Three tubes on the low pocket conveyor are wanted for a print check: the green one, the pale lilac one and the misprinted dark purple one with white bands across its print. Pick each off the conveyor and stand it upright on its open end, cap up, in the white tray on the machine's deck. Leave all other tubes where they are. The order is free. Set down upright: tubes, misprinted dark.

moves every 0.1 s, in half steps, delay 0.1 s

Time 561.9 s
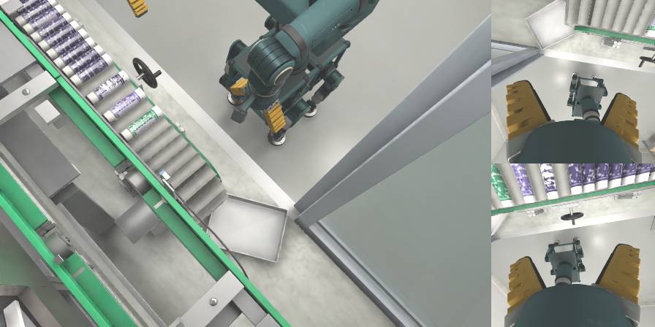C570 R446707430500600500430500571087e493637497 L528702354500600500430500572087e591633407

hold
R502506492
R506514478499500502466
R510528460496500503500
R513538444496500503500
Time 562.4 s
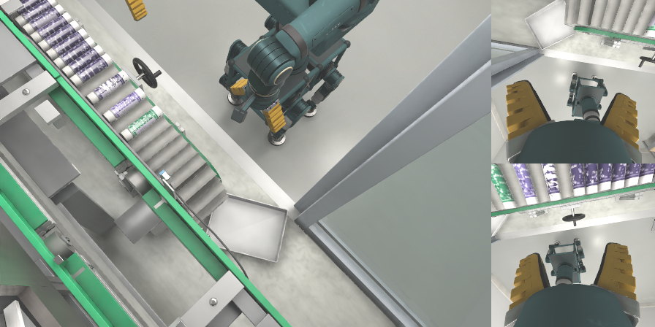C570 R447709427499600499430500571065e492637495 L528702354500600500431500572087e591633407

R516550428496500505500
R519556416495500506500
R522562411495500506500
R522564406493500506500
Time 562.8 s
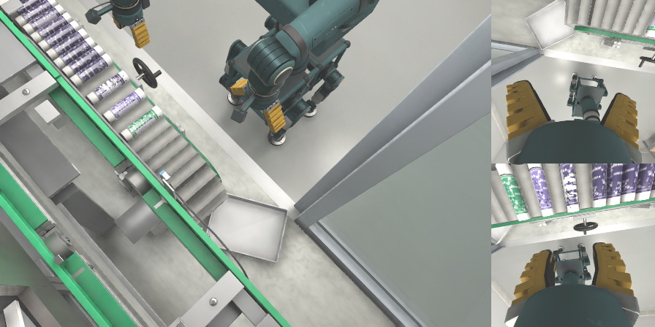C570 R450720411496600496430500571055e492644484 L528702354500600500431500572087e591633407

R521562408493500506500
R521562408493500506500
R521560413495500506500
R519554421495500506500
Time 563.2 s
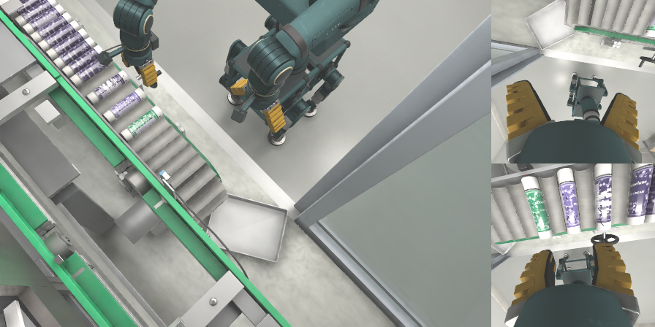C570 R455734391492599492430500571055e493656469 L528702354500600500431500572087e591633407

R517548431493500506500
R513542438
R509532451496500503500
R510526460496500503500
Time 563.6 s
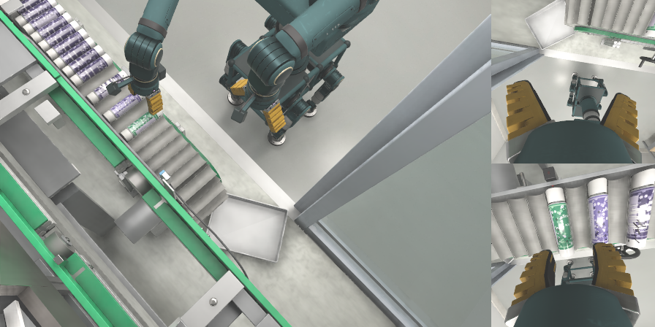C570 R458744376489599489430500571055e496670457 L528702354500600500431500572087e591633407

R506516474
R503508488
hold
hold
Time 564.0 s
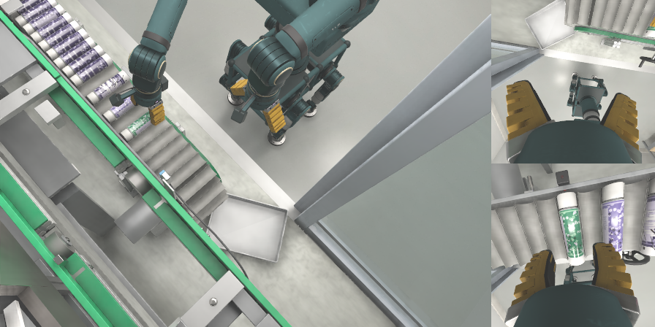C570 R459747372488599488430500572055e498677453 L528702354500600500431500572087e591633407

R500502500
R498514499
R496526498
R496536498
R496538498
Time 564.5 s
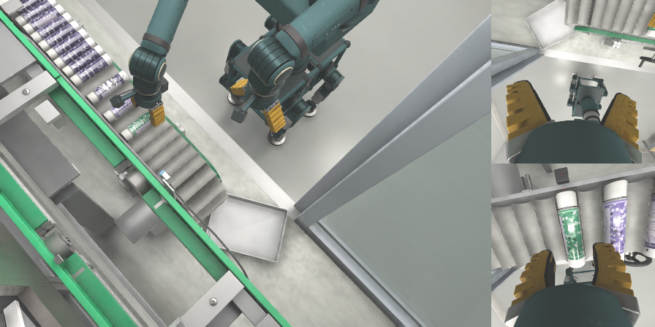C570 R459749372488599488430500571055e498678452 L528702354500600500431500572087e591633407

R498534499
R496528498
R498518499
R500510500
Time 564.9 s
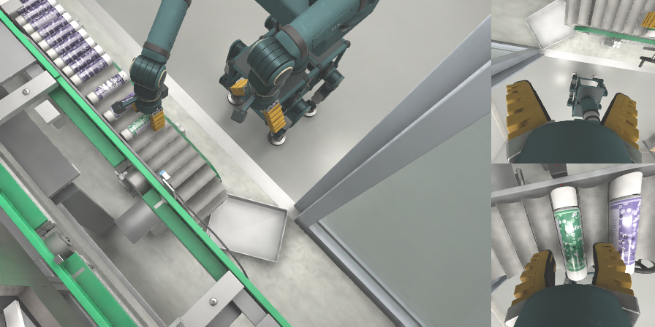C570 R458757371488599488430500572055e497683451 L528702354500600500431500572087e591633407

hold
hold
R500500500500500500470
hold
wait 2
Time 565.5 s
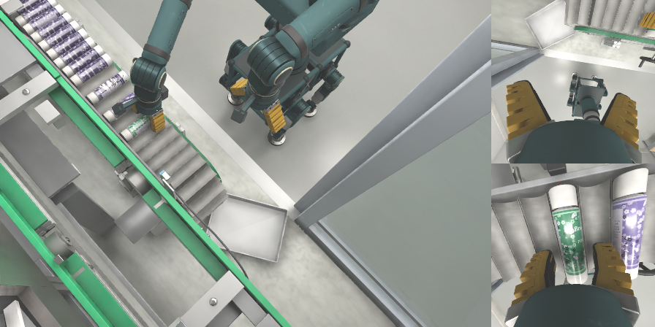C570 R458758371488599488430500572055e497684451 L528702354500600500431500572087e591633407

hold
hold
hold
hold
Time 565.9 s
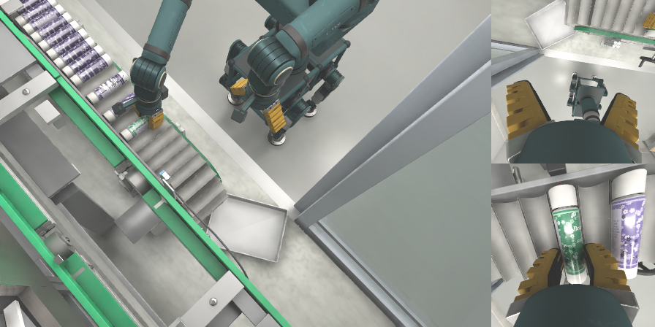C570 R458758371488599488430500572032e497684451 L528702354500600500431500572087e591633407

hold
R501502498500500500493
R501502498500500500504
hold
hold
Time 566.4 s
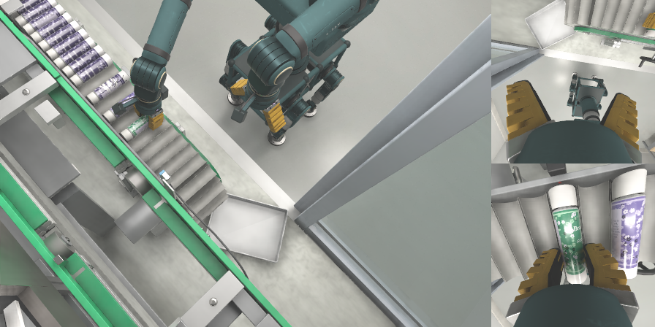C570 R458758371488599488430500572032e497684451 L528702354500600500431500572087e591633407

hold
hold
hold
R500486500
R500466500
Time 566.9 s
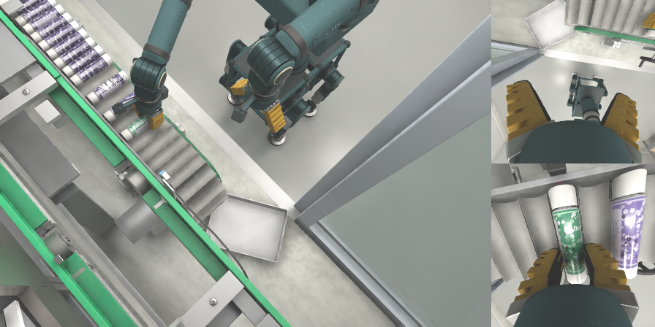C570 R458758371488599488430500572032e497684451 L528702354500600500431500572087e591633407

R502442501497498501500
R511432501495496502500
R522444499488488503500
R537462497480478506500
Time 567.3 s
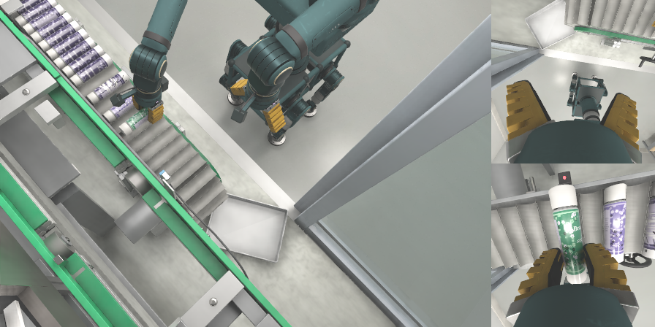C570 R460746371487598484428502570032e498676453 L528702354500600500431500572087e591633407

R545480499477474507500 L496502498501496503500
R547488500475474506500 L492506498501492507466
R547494498473472505500 L486510498502488510500
R546494497473472505500 L482514496503484512500
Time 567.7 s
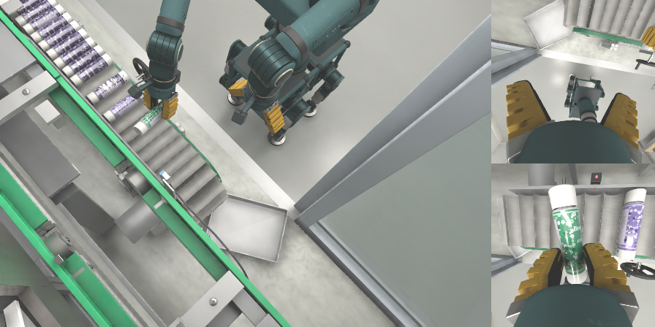C570 R469741371487593465416509554032e498662460 L527703353497600501428497569087e591633406

R543494498475474506500 L480516495503480517500
R543494498475474506500 L479516497502478519500
R547494498475474506500 L478516496502478519500
R546494497474472508500 L478516496503480517500
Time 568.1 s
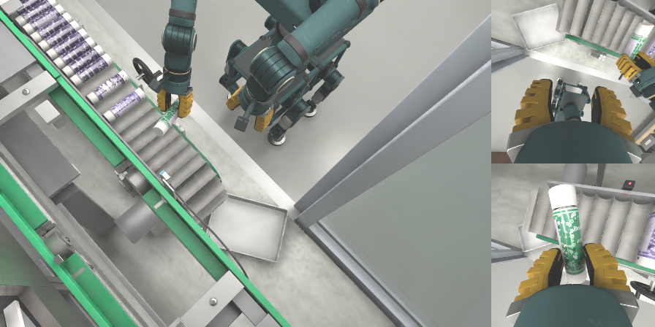C570 R479740371492584446407513534032e497655466 L523706353485599501419487557055e591634405

R545494499474472508500 L478518496505480518500
R545494499473474505500 L478518496504478520500
R545494499473474505500 L478516496502478519500
R545494499475472506500 L479512497503480517500
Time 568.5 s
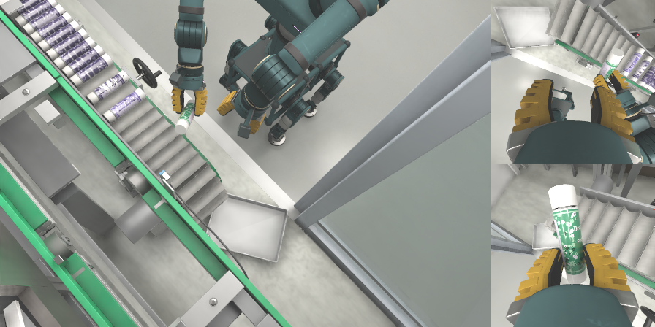C570 R489739370500572430402512512032e495652471 L518710352472596501414474544054e592635404

R546494497475472506500 L482512496504484515500
R544494496475474506500 L485512495503486512500
R543496498476476504500 L488510497502488510500
R538496498478478505500 L489506499501490507500
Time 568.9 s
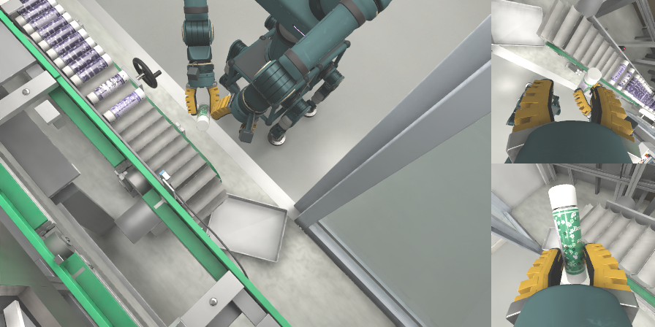C570 R499737369512558419401507491032e490655474 L514713351462593499412464532054e592636403

R533496500480480504500e483516503 L493504501500494504500
R529496498485482504500e486514502
R522498499488486503500
R516498499490490502500
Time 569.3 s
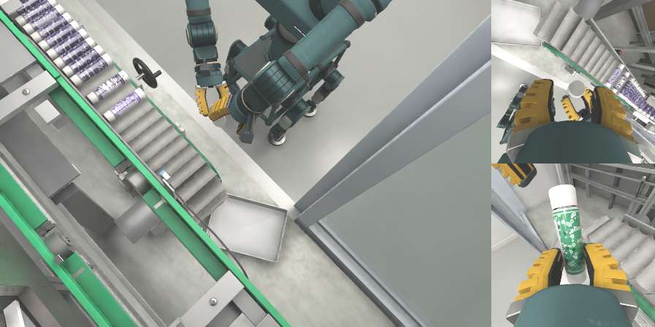C570 R506736369522548415403502476032e486658475 L513713351460592498412462529054e592636403

R511498501
R504500502497498501500
R500500500
hold
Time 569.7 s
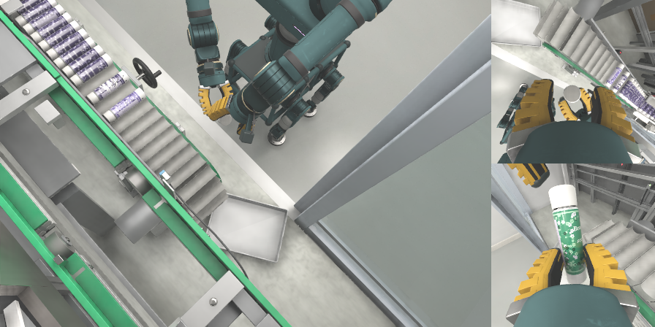C570 R507736369524544414404500473032e485659475 L513713351460592498412462529054e592636403

hold
hold
L498514510
L494528522
L491540529
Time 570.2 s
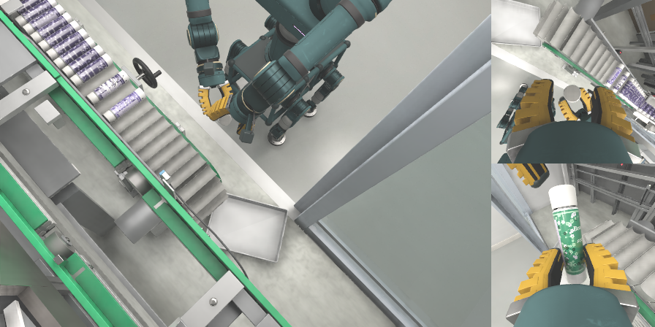C570 R507736369524544414404500473032e485660475 L513714352460591498412462529054e592636403

L493542530
L494538528
L494528522
L496518514
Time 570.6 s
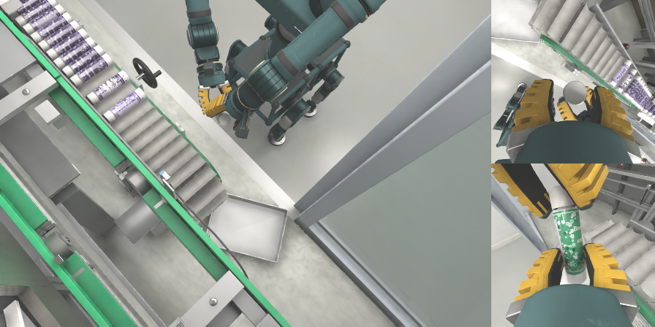C570 R507736369524544414404500473032e485660475 L511723358460592498412462529054e590636403

L498510508499500502500
hold
L500502500
L498500499
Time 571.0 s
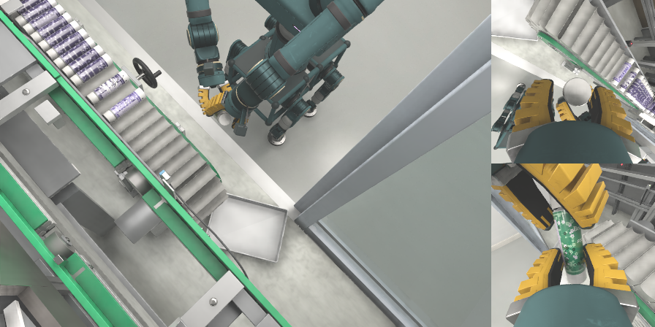C570 R507736369524544414404500473032e485660475 L511725360459591498412462529054e589636403

L500500500500500500471
hold
L500500500
hold
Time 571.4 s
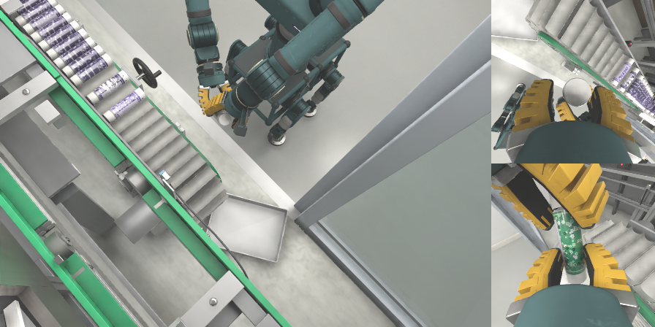C570 R507736369524544414404500473032e485660475 L511725360459591498412462529054e589636403

hold
hold
hold
L500500500500500500492
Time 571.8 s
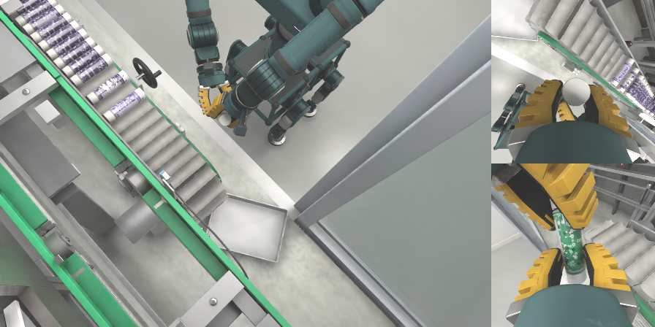C570 R507736369524544414404500473031e485660475 L510725360459591498412462529032e589637403

hold
hold
R500500500500500500525
hold
hold
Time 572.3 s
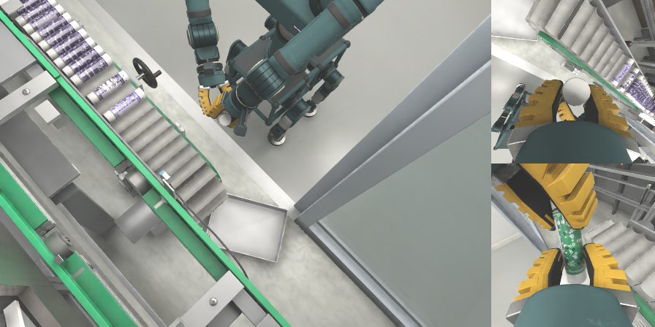C570 R507736369524544414404500473031e485659475 L511725360459591497412462529031e589637403

hold
hold
hold
R498498504 L501500498
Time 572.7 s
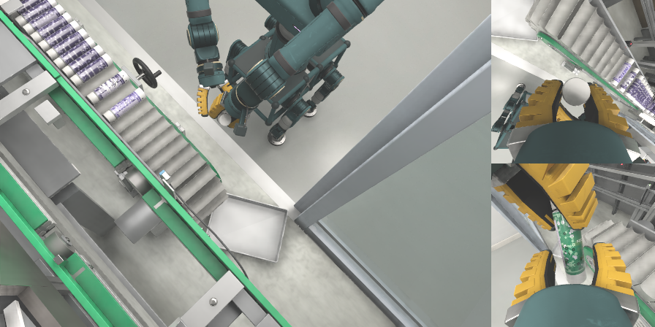C570 R507736369524544414404500473054e485660475 L511725360459591498412462529031e589637403

R495490520 L507500485496500498500
R489480539 L514502469493500497500
R473476554505506498500 L525504452490500498500
R460480557512512497500 L532504436486500498500
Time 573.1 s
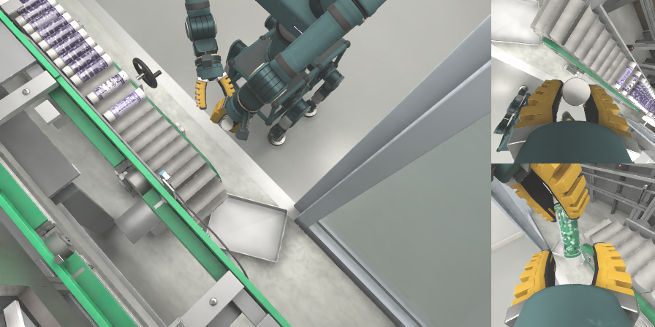C570 R505733375524545414404500473054e484657479 L512726355460592495412464530031e589637402

R451492539520518494500 L540506419482502496500
R449506516526522492500 L544508410478502494500
R446514503528524493500 L547510403478500494500
R448516502528524493500 L545510404478500494500
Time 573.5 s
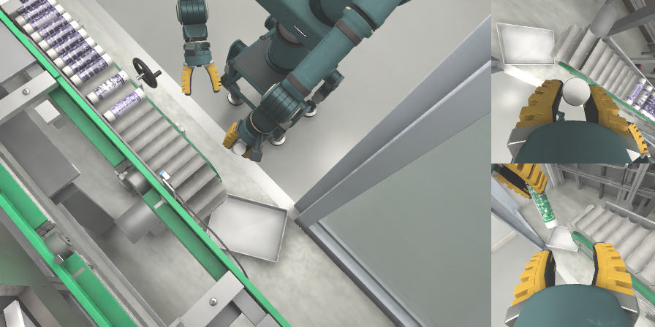C570 R495733382514557419401508488054e483651486 L521727338463591483411471536031e591640399

R447514504528526493500 L545520404478502494500
R447514504528526493500 L542534409478502494500
R446516502527526495500 L537552416478500494500
R446516502528526493500 L531566424478500494500
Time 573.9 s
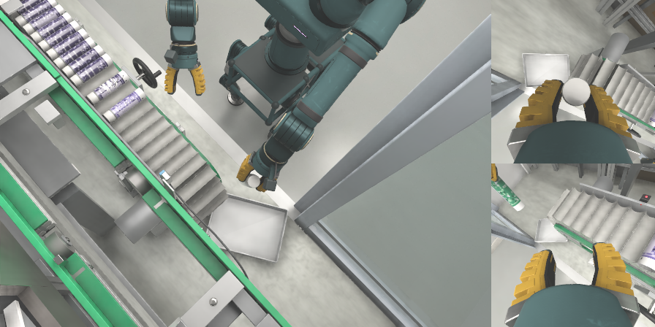C570 R483736383503572430401513509054e485650485 L530733318467589469411481541031e591646392

R446514502528526493500 L522580438480500495500
R447514504528524493500 L517588449482500496500
R447514504527524495500 L510598460486500498500
R446516503527526495500 L505604469488500497500
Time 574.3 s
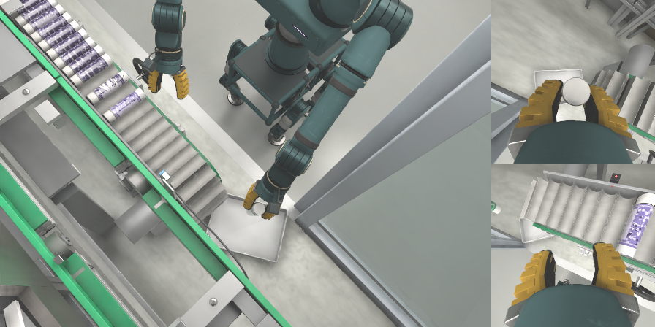C570 R472739383496584447406515530054e486653481 L535750305470585457410490543031e587658385

R448516502528526493500 L501606478488500497500
R447514504528526493500 L496606485490502498500
R447514504527526495500 L494606489492502498500
R448516502525524494500 L496606489492500498500
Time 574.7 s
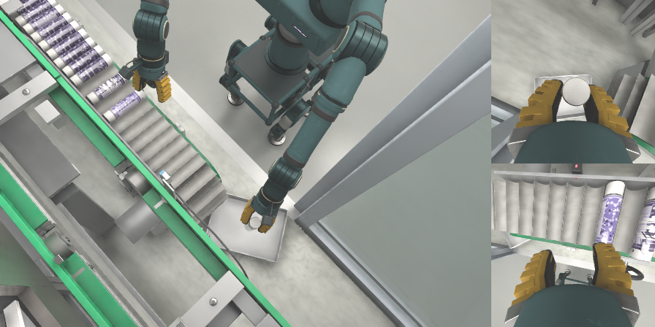C570 R460742384492594466414511550054e486658474 L535772300471583452411495544031e581674379

R453514502525524494500 L496600489492500498500
R454514503523522493500 L495590491492500498500
R463510503520518496500 L497576492494500499500
R468510503517516497500 L498564495494500499500
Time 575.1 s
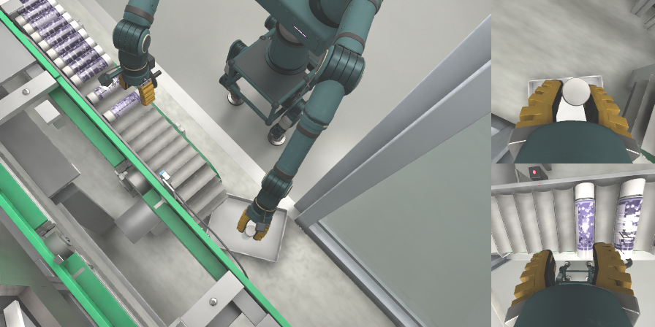C570 R450745384493598484424505565054e486668466 L535793297472580447411498545031e576691376

R473508501514512498500 L498552495
R479506501510510498500 L497540496
L499522497498500499500
R497500501
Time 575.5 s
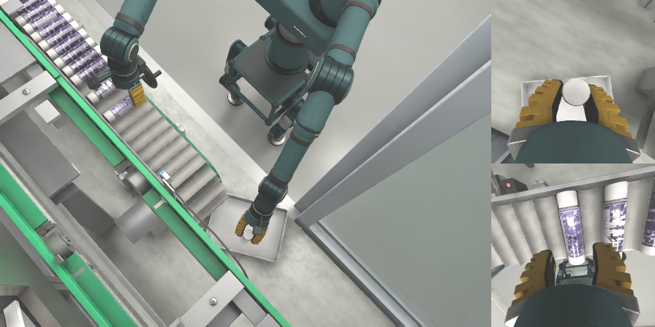C570 R445747385494600493430500572054e487678461 L534803296472579446411500545031e574703376

R500500500500500500500
hold
hold
R500510500 L500514500
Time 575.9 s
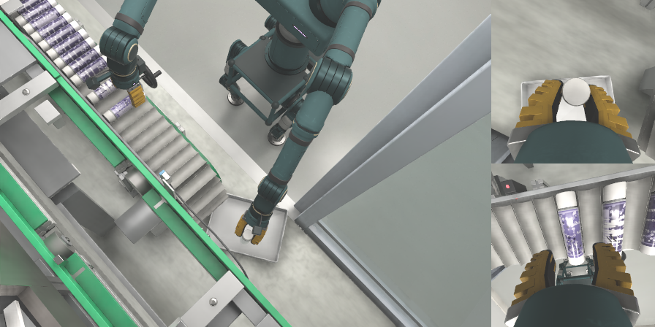C570 R445747385494600494430500572054e487678461 L534803296473579445411500545031e573704376

R500520500 L500528500
R498530499 L499540502
R496532498 L500538500
R497532501 L502534501
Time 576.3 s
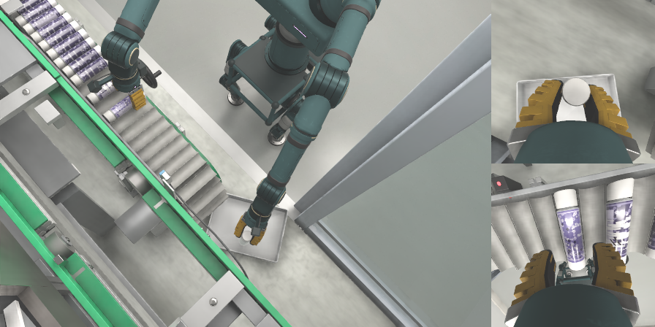C570 R445751385494600494430500572054e487680460 L534809296473579445411500545031e573709376

R500530500 L502526501
R501522498 L500518500
R498516499 L497510501
R500510500 L498506499
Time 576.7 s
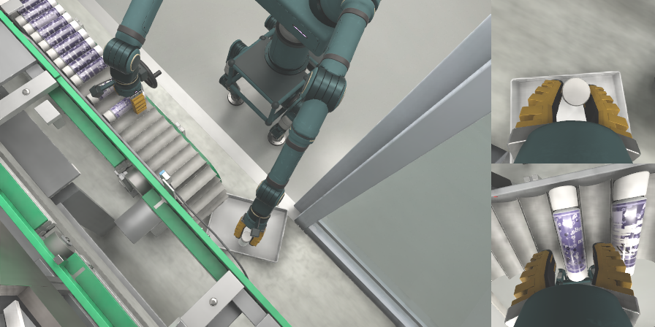C570 R445757385494600494430500572054e486684459 L534814296473579445411500545031e574715376

R500506500
hold
R500502500
R500500500500500500471 L500502500500500500524
R500500500
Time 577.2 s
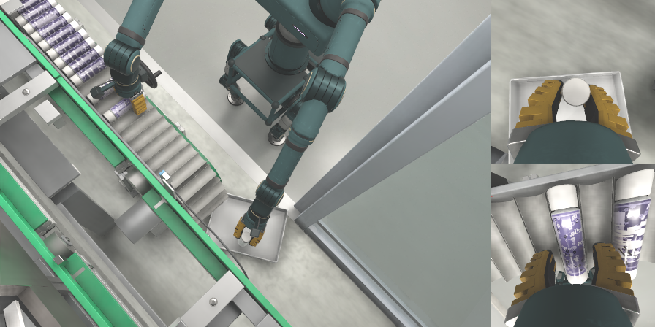C570 R445758385494600493430500572054e486685459 L534815296472579445411500545031e574716377

hold
hold
hold
hold
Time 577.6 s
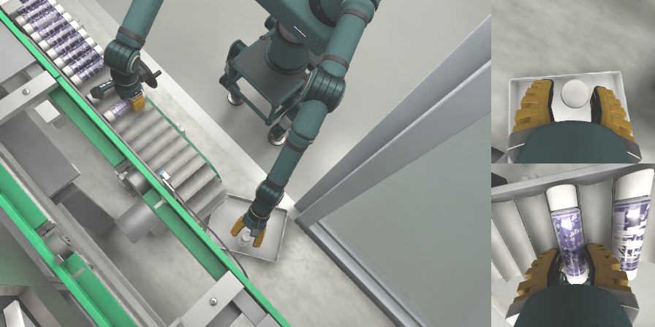C570 R445758385494600494430500572033e486685459 L534815296472579445411500545054e574717377

R500502500500500500492 L500500500
hold
hold
R500502500500500500497
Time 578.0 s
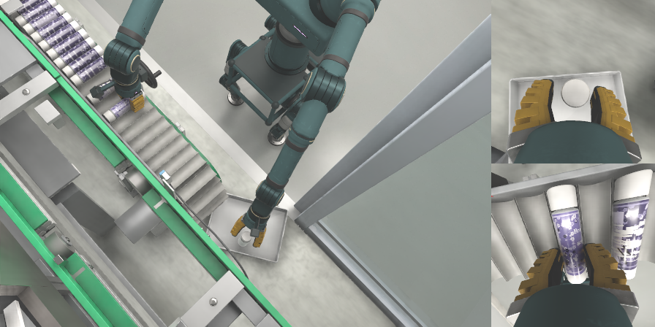C570 R445758385494600493430500572032e486684459 L534815296472579445411500545054e574716377

hold
hold
R500502500500500500505
hold
